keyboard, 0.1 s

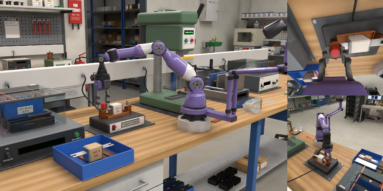R -182 336 1318, 0 100 0, 79 0 62, 28. Camera 447, 0 22 98, 100 0 0

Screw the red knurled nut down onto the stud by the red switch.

> e12 x10
